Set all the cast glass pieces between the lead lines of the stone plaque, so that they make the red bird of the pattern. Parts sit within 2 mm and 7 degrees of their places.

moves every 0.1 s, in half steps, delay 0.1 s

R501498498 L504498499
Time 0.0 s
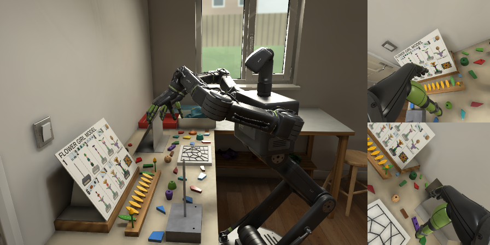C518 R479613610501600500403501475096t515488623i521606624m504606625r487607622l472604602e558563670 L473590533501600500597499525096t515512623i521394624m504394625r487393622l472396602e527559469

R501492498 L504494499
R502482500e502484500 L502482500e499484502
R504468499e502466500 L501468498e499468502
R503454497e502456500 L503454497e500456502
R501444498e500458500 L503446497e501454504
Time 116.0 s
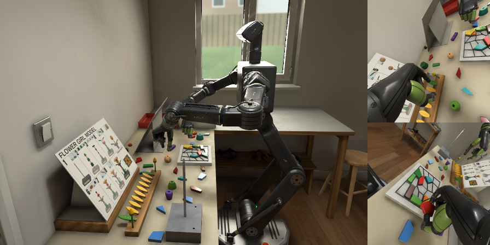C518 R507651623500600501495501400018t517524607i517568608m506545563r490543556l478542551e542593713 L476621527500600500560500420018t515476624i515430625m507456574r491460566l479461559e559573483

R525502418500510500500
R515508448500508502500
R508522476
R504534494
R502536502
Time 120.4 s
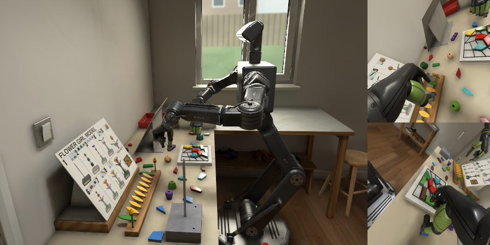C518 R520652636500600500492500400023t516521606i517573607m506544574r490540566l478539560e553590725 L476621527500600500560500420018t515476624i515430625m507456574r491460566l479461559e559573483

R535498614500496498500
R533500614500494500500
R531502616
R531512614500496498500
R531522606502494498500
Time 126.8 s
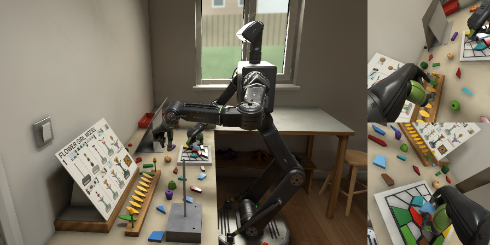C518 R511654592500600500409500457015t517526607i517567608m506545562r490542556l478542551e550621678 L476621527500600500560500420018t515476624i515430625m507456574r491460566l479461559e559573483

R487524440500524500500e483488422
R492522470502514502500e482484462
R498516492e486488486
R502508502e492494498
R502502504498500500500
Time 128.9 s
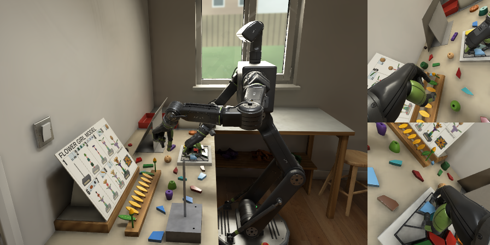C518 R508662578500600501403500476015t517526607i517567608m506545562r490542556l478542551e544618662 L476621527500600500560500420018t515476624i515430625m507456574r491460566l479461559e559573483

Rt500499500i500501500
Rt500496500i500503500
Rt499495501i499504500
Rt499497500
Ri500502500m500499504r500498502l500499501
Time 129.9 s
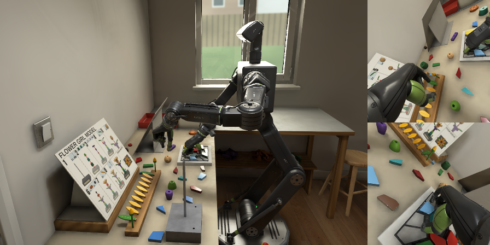C518 R508663578500600501403500476022t516521607i517572608m506544570r490540562l478541555e544618662 L476621527500600500560500420018t515476624i515430625m507456574r491460566l479461559e559573483

Rl501499503
R502496500r500500502
R502486500m500500501r500500502 L502492500t500496499i501504499m500500499r500500499l500500499
R502472504l500500501e480482498 L502488496500494500500t500501500i500499500m500500501r499500500l500500501
R502454512e466470508 L502484482500480500500t500497500i500503500m499500500l500499500
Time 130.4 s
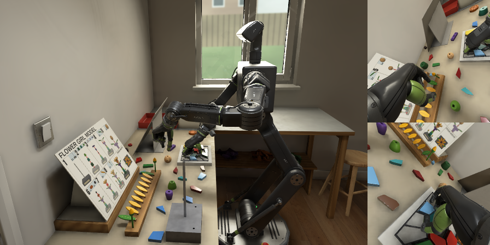C518 R508662578500600501403500476021t516521607i517572608m506543574r490540565l479539559e543618662 L476621527500600500560500420016t515475624i515431625m507456573r491460565l479461559e559573483

R502440524e470472518 L502486464500466500500t500497500i500504500m500500497r500499498l500499498
R503432550e478480538 L501502442500452502500t500496499r500500497
R503428578e485482562 L503522424500440502500t500502500i500498500m500500502r500500501l500500501
R503428600e491480584 L503542418500436500500m500500502
R501428612e497474594 L501552416500436500500m500500502
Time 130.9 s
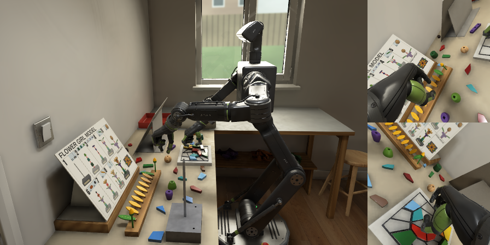C518 R508647588500600501403500476021t516521607i517572608m506543574r490540566l478539560e537612672 L476622515500600500584500446011t515472623i515434625m506457572r490460564l479460558e567564480

R501430620e503470600 L499560414500434500500m500500501
R501430620e509464600 L499560416500434502500
R503430618e517460600 L501560416500434502500
R503432618e527456602 L503560414500434500500
R503450618e543456604 L501560416500434500500
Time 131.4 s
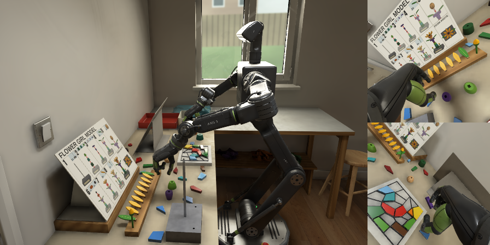C518 R507629619500600500403500476021t516521607i517572608m506543574r490540566l478539560e539603699 L475638492500600501600500504016t515475624i515431625m506457574r490460566l478461560e570563479

R503468618e561456605 L499560424498436500500
R503484620e581460599 L499558440498448500500
R503494616e595462593 L502552458498462500500
R503498616 L502540478498478500500
R503498616 L502524494
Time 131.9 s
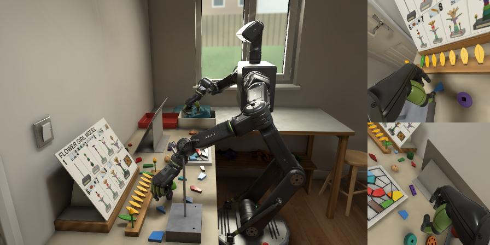C518 R508621650500600500403500476021t516521607i517572608m506543574r490540566l478539560e558592727 L475654473500600502585499552016t515475624i515431625m506457574r490460566l478461560e566573481

R503496618 L502510500
R503496616
R501496612
R501498602500502502500
R501498580
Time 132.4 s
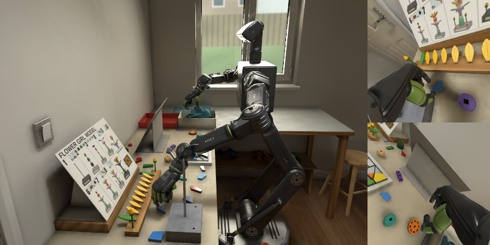C518 R508621681501600500403501476021t516521607i517572608m506543574r490540566l478539560e585572743 L475658472500600501583500555016t515475624i515431625m506457574r490460566l478461560e565576482

R501498556
R500498530
R502498512
hold
hold
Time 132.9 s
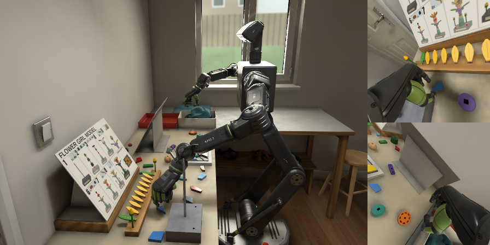C518 R508621694500600500403500477021t516521607i517572608m506543574r490540566l478539560e594563745 L475658472500600501583500555016t515475624i515431625m506457574r490460566l478461560e565576482

hold
hold
R502500500
hold
hold
R502498500
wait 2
L498508506500498500500
L494520510
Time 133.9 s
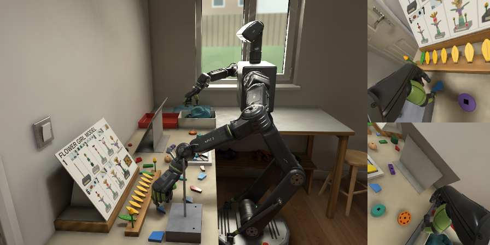C518 R508621694500600500403500477021t516521607i517572608m506543574r490540566l478539560e593563745 L475658472500600501583500555016t515475624i515431625m506457574r490460566l478461560e565576482

L492528510
L496528506
L500526504
L502520500
L502512500
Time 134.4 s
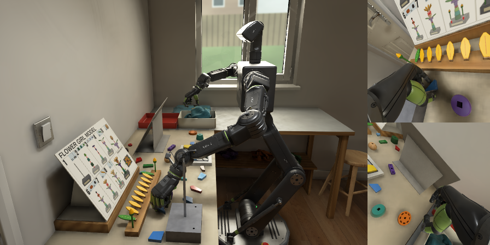C518 R508621694500600500403500477021t516521607i517572608m506543574r490540566l478539560e593563745 L473665474500600501583500556016t515475624i515431625m506457574r490460566l478461560e563582484

hold
Lt500498500i500501500
Lt500495499i500504499m500500497r500500497l501500498
hold
Lm500500497r500500497l501500497
Lt500497500i500501500m500500497r500500497
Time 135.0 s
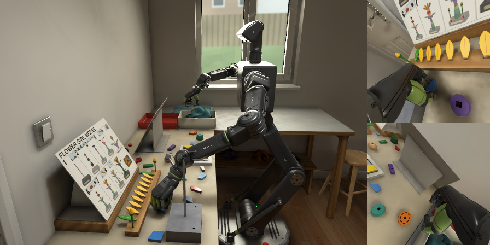C518 R508621694500600500403500477021t516521607i517572608m506543574r490540566l478539560e593563745 L473666474500600501583500556013t515473623i516435624m506457572r490460564l479460558e562583485

Lm500500497r500500497l500500498
Lt500497500m500500497r500499498l500500498
Lt500497500i500501500r500499498l500499498
Lm500499498
Lt500496499i500502500r500499499l500499499
L500502500500500500500
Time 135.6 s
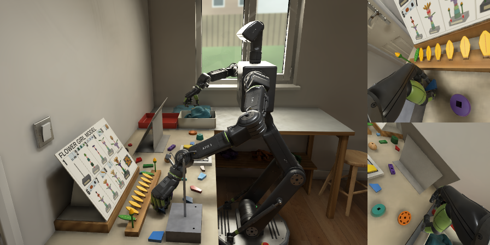C518 R508621694500600500403500477021t516521607i517572608m506543574r490540566l478539560e593563745 L473666474500600501583500556011t515472624i516436624m507456567r490459559l479459554e562583485

hold
hold
Lt500500501i500499500m500500502r500500502l501501501
L502498502t500503501i500496501r500502503l500500503
L502488500t500505501i499494501m500502505r500503504l500501505
L502474500t500506501m500502505r500502503l500501504
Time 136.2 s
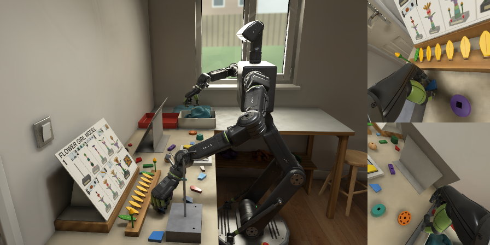C518 R508621694500600500403500477021t516521607i517572608m506543574r490540566l478539560e593563745 L473666474500600501583499556009t515470624i516436624m507456567r490459561l479460555e562583485

L502462500r500500502l501501503
L502462502m500500502
L502470500r500499501
L502480500m500499501r500499501
Lr500499501
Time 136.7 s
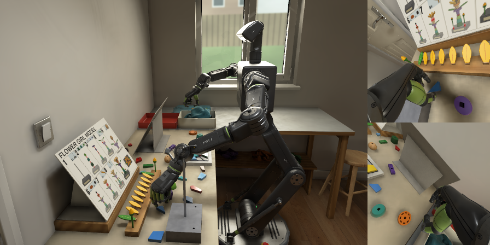C518 R508621694500600500403500477021t516521607i517572608m506543574r490540566l478539560e593563745 L473659474500600501583500556016t515476625i515431625m507458573r490461565l479461560e564578483

Lm499499501
Lr500500501
Lt500499500
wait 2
L500508502
L500518502
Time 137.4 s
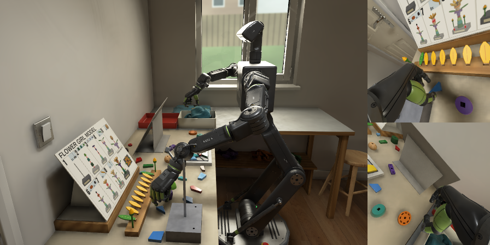C518 R508621694500600500403500477021t516521607i517572608m506543574r490540566l478539560e593563745 L473658474500600501583499556016t515475625i515431625m506457574r490460566l479461560e564578483

L500526502
L502528502500502500500
L502526500
L502522500
L502512502
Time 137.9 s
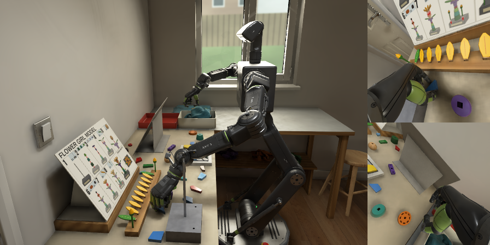C518 R508621694500600500403500477021t516521607i517572608m506543574r490540566l478539560e593563745 L473665474500600501583499555016t515475625i515431625m506457574r490460566l479461560e563582485

hold
Lt500495500i500504500
Lt500495500
Lt500494500i500504500
Lt500493499i500504500
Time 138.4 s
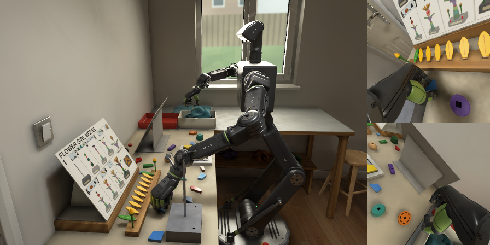C518 R508621694500600500403500477021t516521607i517572608m506543574r490540566l478539560e593563745 L473665474500600501583499555013t514473625i515434625m506457574r490460566l479461560e562583485

Lt501493499i500504500
Lt501493499i501505500
Lt500498500i500503500
Lt500496499i500503499r500500499l500500499
Lt500494498i500505498m500500497r500500497l500500497
Lt501493498i501506498
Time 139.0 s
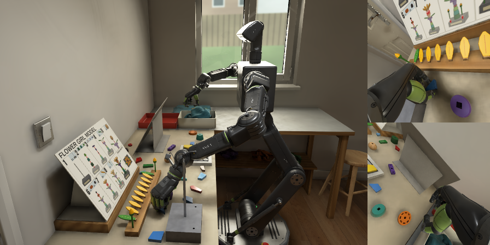C518 R508621694500600500403500477021t516521607i517572608m506543574r490540566l478539560e593563745 L473665474500600501583500555007t515469625i515437626m506457574r490460566l479461560e562583485

Lm500500497r500500497l500500497
Lm500500497r500500497
Lm500500497l500499498
L502500500
L502492500m500500497r499499498l500499498
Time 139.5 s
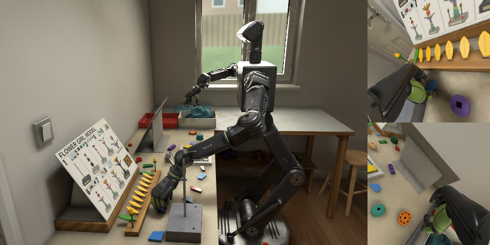C518 R508621694500600500403500477021t516521607i517572608m506543574r490540566l478539560e593563745 L473666474500600501583500555006t515468624i516438625m506456569r491460561l479460555e562583485

L502478502
L502454512500502500500t500495499i500504499m500500499r500499499
L506436528500506500500m500500501l501500501
L513428560500512500500r500499501
L517432588500518500500
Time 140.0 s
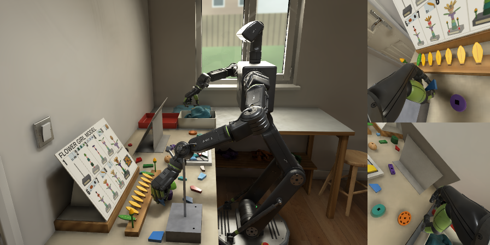C518 R508621694500600500403500477021t516521607i517572608m506543574r490540566l478539560e593563745 L474656478500600501585499552006t515468624i515438625m506456567r490459559l479459554e564578483

L519450608500520500500
L521470618500522500500
L521486624502524500500
L521494622502524500500t501494499i501506499
L521498622502524498500r500500499
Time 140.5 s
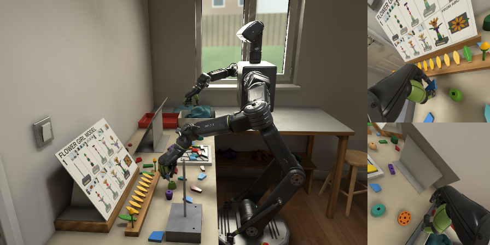C518 R508621694500600500403500477021t516521607i517572608m506543574r490540566l478539560e593563745 L479646508500600501594500535006t515468624i515438625m506456567r490458560l479459555e567572481

L521498622500522498500l500500499e476540516
L521498622500522500500m500500499e472544520
L521500622500522500500e468550526
L523500622500524500500t500496499i500505499
L523498622502524500500m500500501
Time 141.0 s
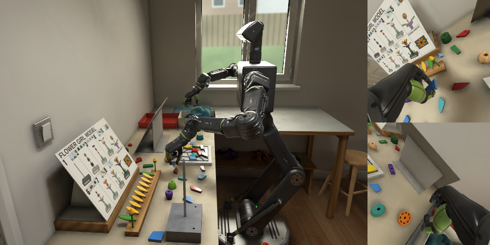C518 R508621694500600500403500477021t516521607i517572608m506543574r490540566l478539560e593563745 L484647540500600500599499514006t515468625i515438626m506456566r490459559l479459554e560583486

L523498622502524500500r500500501l500500501
L521498620500522500500
L521498620500522500500
L521498622500524500500
L523500620500524500500e453546575
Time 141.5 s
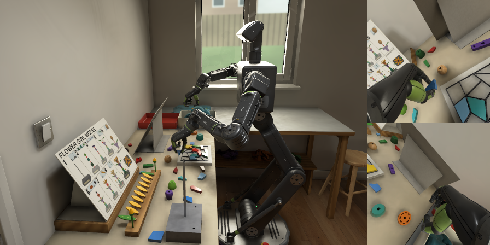C518 R508621694500600500403500477021t516521607i517572608m506543574r490540566l478539560e593563745 L490646573501600501600499493006t515468625i515437626m506457567r490459560l478459555e550600499

L523500620502522500500e453540579
L521506616502522500500e459538580
L521514608500522500500e469536580
L519528588500518500500e483530566
L513536560500514502500
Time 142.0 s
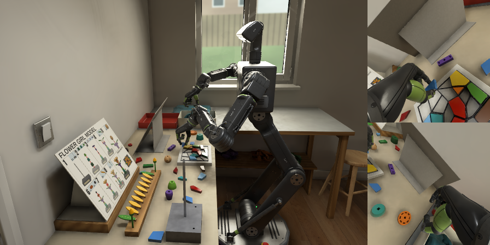C518 R508621694500600500403500477021t516521607i517572608m506543574r490540566l478539560e594563745 L495649604501600500596499472006t515468625i515437626m506457567r490459560l478459555e539612521

L508532530
L504522508502502500500
L502510498
hold
R502498498
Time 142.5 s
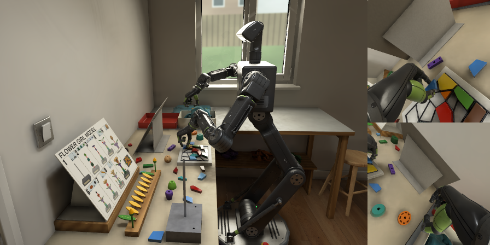C518 R508621694500600500403500477021t516521607i517572608m506543574r490540566l478539560e593563745 L497655610501600501595500468006t515468625i515437626m506457567r490459560l478459555e539615527

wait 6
L500498496
hold
hold
hold
L500502496
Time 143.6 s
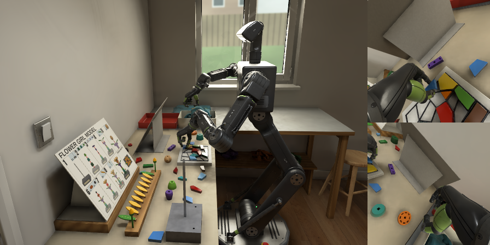C518 R508621694500600500403500477021t516521607i517572608m506543574r490540566l478539560e594563745 L496655610501600501595500468006t515468625i515437626m506457567r490459560l478459555e539615527

L500508496
L500510496500502500500
L502510496
L502510496
L502508498t500497499i501504499
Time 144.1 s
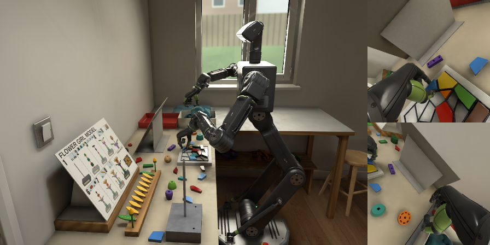C518 R508621694500600500403500477021t516521607i517572608m506543574r490540566l478539560e594563745 L496658609501600501594499467006t515468625i515437626m506457567r490459560l478459555e540615526

Lt500499500i500501500
Lt500501500i500499500
Lt500503500i499497500
Lt500504500i499495500
hold
